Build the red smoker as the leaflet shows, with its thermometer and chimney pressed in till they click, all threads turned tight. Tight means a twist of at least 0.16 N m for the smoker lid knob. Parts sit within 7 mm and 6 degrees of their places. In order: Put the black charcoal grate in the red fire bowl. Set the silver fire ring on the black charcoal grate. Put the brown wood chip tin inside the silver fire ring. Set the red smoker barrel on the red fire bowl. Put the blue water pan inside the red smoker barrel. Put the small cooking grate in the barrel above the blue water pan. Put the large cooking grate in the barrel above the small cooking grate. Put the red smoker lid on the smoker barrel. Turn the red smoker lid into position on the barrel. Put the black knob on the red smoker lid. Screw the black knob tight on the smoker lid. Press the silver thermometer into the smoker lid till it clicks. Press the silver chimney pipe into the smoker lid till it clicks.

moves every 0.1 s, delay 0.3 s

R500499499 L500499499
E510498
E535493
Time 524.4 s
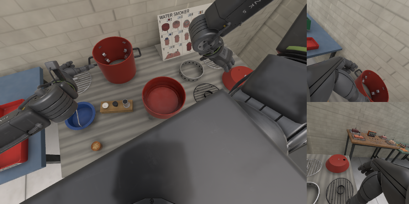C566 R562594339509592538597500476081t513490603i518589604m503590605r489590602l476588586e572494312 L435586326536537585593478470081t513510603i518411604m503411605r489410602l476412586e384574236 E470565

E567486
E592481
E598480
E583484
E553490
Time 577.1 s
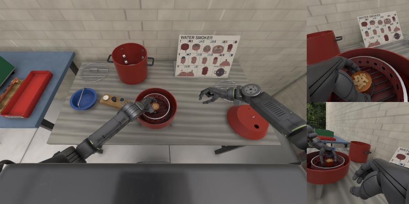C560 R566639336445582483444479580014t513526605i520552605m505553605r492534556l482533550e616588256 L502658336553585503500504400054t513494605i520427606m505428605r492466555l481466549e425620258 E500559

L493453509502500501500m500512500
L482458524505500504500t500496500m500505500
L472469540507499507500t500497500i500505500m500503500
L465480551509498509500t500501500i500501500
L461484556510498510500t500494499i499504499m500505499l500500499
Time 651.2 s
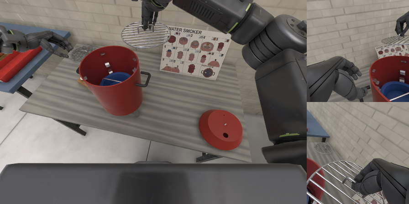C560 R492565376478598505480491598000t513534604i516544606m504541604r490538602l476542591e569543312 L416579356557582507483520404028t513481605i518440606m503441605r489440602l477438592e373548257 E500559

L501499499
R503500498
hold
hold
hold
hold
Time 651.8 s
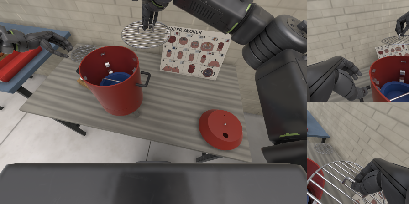C560 R492565376478598505481491598000t513534604i516544606m504541604r490538602l476542591e570544312 L416579356557582507483520404028t513481605i518440606m503441605r489440602l477438592e373548257 E500559

B499502499
Rr499500500 B497507495
B494515490
B491524485
B488532480
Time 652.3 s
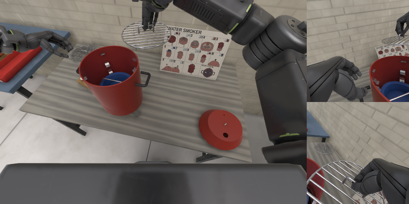C560 R492566376478597505480491598000t513534604i516544606m504541604r490538602l476542592e570544312 L415579356557582507483520404028t513481605i518440606m503441605r489440602l477438592e373548256 E500559

B486539475
B484545471
B482551468
B480555465
B479559463
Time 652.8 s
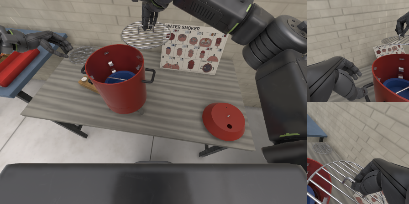C560 R492565375478597505480491598000t513534604i516544606m504541604r489539602l476543592e569544312 L415579356557582507483520404028t513481605i518440606m503441605r489440602l477438592e373548257 E500559

B478561462
Rt502515494l499500500 B478562461
B478563460
Rl501499500 B479562461
B479559462
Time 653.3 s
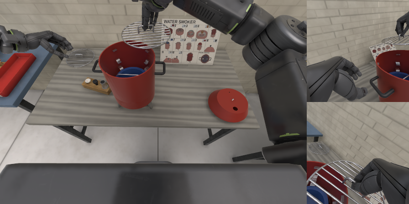C560 R492565376478598505480491598000t513534604i516544606m504541604r489539602l476543592e572544314 L415579356557582507483520404028t513481605i518440606m503441605r489440602l477438592e376548256 E500559

B480556464
B482552467
B483547470
B485540474
Rl500499500 B488534479
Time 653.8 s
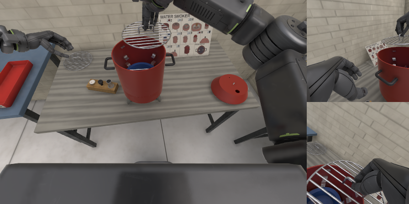C560 R492566376478598505480491598000t513534604i516544606m504541604r489539602l476542592e572544314 L416579356557582507483520404028t513481605i518440606m503441605r489440602l477438592e376548257 E500559

B490526484
B493518488
B496510493
Rt502515494l499499500
hold
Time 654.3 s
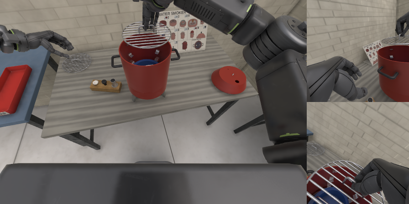C560 R493566376478598505480491598000t513534604i516544606m504541604r489539602l475542592e571544312 L416579356557582507483520404028t513481605i518440606m503441605r489440602l477438592e375548257 E500559

hold
hold
hold
hold
hold
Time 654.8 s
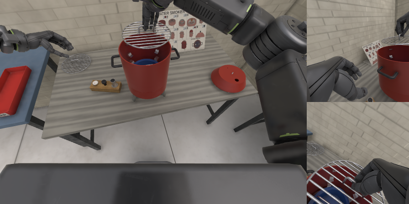C560 R492566376478597505480491598000t513534604i516544606m504541604r489539602l475541592e570544312 L415579356557582507483520404028t513481605i518440606m503441605r489440602l477438592e373548257 E500559

hold
R498505501502499500500
R495513502503497500500
R495525502
R498535500
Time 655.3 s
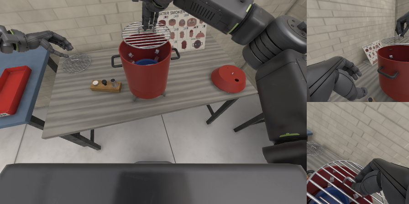C560 R492566376478598505480491598000t513534604i516544606m504541604r489539602l475541592e570544312 L416579356557582507483520404028t513481605i518440606m503441605r489440602l477438592e373548257 E500559

R500540499
R501541498
R502535498t501515494l499499500
R501527498
R501519498e501507499
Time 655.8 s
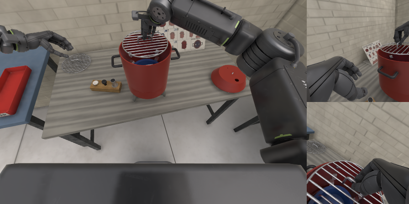C560 R490578377478597506478489597000t513534604i516544606m504541604r489539602l475541592e570550312 L416579356557582507483520404028t513481605i518440606m503441605r489440602l477438592e373548257 E500559

R501517498
R501519499
R501525499
R501529499
R501530498
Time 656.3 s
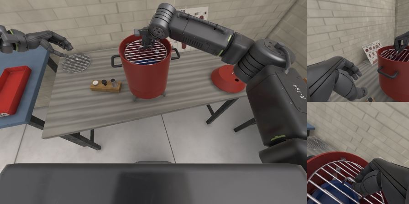C560 R490590377478597507478489597000t512534604i516544606m504541604r488539602l474542592e571557312 L415579356557582507483520404028t513481605i518440606m503441605r489440602l477438592e373548257 E500559

R501524498
R501518498
R501513499
R502510499
hold
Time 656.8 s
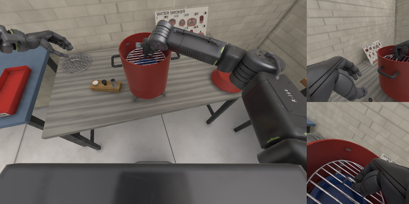C560 R490601377478597507478489597000t512534604i516544606m504541604r488539603l474542592e570562311 L416579356557582507483520404028t513481605i518440606m503441605r489440602l477438592e373548257 E500559

hold
Rt501514494i501490496l499498499
hold
hold
R500500498t500508498i499496499l499499500
Rt500501500i498501500r500501500l500500501
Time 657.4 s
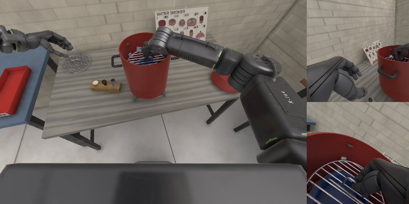C560 R491605377478597507478488597000t512534604i517544606m504541604r488539602l474542592e570564310 L415579356557582507483520404028t513481605i518440606m503441605r489440602l477438592e373548257 E500559

Rt500500499i499502501m500501500l500501500
R501500499t500499499i499503500m500503500r500502500l500502500
Rt500499500i500503501r500503500
Rt500498500i499504500m500504500r500504500l500503500
Rt500493500i500509500m500508501r499513501l501513500
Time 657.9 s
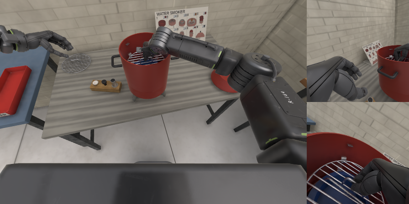C560 R490605377478597507478489597000t512532604i517544606m504541604r489540602l474542592e570565311 L415579356557582507483520404028t513481605i518440606m503441605r489440602l477438592e373548257 E500559

Rt500495500i500509500m500508501r500511500l502509500
Rm500506501r501508500l502506499
Ri501501499l502503499
Rl501502500
hold
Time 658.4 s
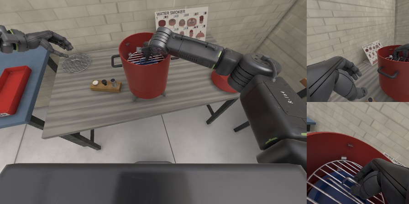C560 R490605377478597507478489597011t512527604i517552607m504550604r488551603l475552592e570565310 L416579356557582507483520404028t513481605i518440606m503441605r489440602l477438592e373548257 E500559

R501494499t500495500i500504499m500505500r500504500l500505500
R501486499t500494500i500506500m500506501r500506500l500506500
R501471499i500505500
R501456499e499477504
R505445497500499501500m500501500e505469503
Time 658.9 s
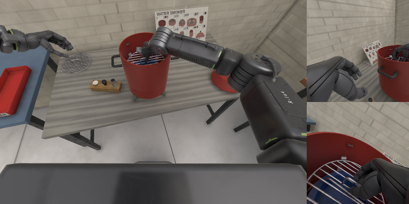C560 R490605377478597507478489597016t512525604i518554605m503553605r489554603l477556592e570564311 L415579356557582507483520404028t513481605i518440606m503441605r489440602l477438592e373548257 E500559

R513441495500498502500e511470501
R528451491500496504500
R546469487499493506500
R561486484498490508500
R568495482498489510500
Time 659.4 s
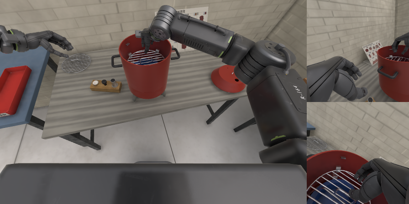C560 R493585376477597506477488597026t512520604i518558605m503559606r489559603l477561592e575554311 L416579356557582507483520404028t513481605i518440606m503441605r489440602l477438592e374548257 E500559

R571499481498489510500e561511463
R570500480498489510500e556509460
R570500480498488510500e550509458
R570500480498488510500e544509457
R571499481498488510500e537508459
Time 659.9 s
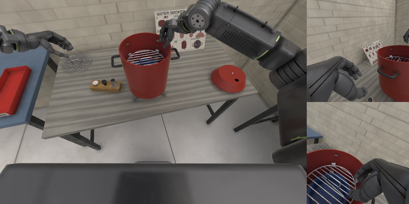C560 R514580370466594501467487593026t512520604i518558605m503559605r489559603l477561592e595556301 L415579356557582507483520404028t513481605i518440606m503441605r489440602l477438592e373548257 E500559

R571500481498489510500e531508461
R569500481498489510500e525507465
R566500482498489510500e519505471
R557500484498490509500
R545500488499492507500
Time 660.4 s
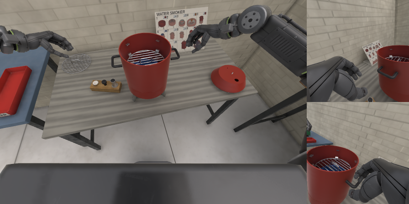C560 R545579361453588491452483586026t512520604i518558605m503559605r489559603l477561592e615560281 L415579356557582507483520404028t513481605i518440606m503441605r489440602l477438592e373548257 E500559

R530500492499495504500
R516500495
hold
hold
hold
